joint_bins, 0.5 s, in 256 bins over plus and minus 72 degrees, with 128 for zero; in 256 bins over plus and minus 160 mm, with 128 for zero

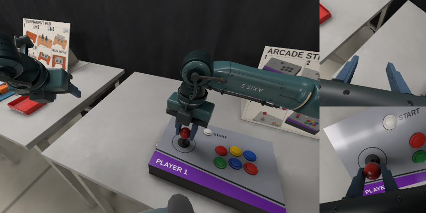R joints 85 22 -81 104 -92 98 104, 407 -34 108, -1 0 -100, -38 -92 0, 33. L joints 70 76 -52 133 -116 92 65, 436 329 201, 59 15 -79, 24 -97 0, 60. Torso joints 370. Base. Camera 113 9 457, 76 9 -65, 11 -99 0

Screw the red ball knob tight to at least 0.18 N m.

127 128 129 129 126 129 224 54 128 128 128 128 128 128 128 139 128 128 128 128
